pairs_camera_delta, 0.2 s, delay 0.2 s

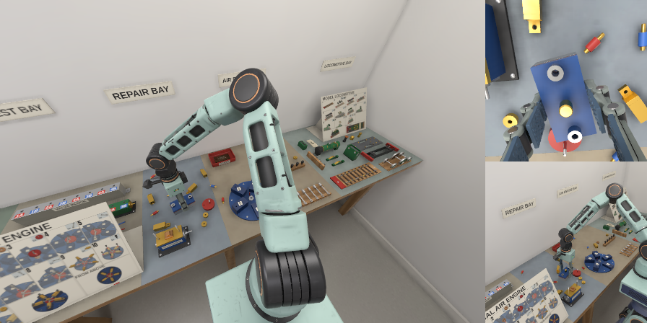R -265 181 716, -1 71 71, -56 -59 58, 49. Base. Camera 714, 0 -70 -71

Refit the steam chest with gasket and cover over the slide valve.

position x=-1 y=-43 z=-61 rotation rx=+0.0 ry=+0.7 rz=+0.6 grip=-11 | base forward=+0 left=+0 turn_left=+0.0
